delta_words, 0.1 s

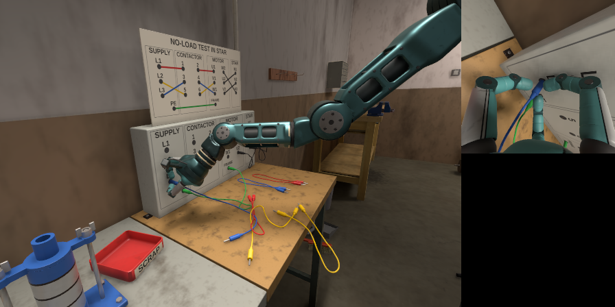R -196 271 641, -70 53 47, 24 -45 86, 24, tips 0 -19 137, 16 9 134, -20 12 137. Base. Camera 381, -1 27 96, 100 4 0

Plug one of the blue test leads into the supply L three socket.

R left 1 up 2 away 1 tipaway 0 close 2t500501500i501501503m503498500 B500500500
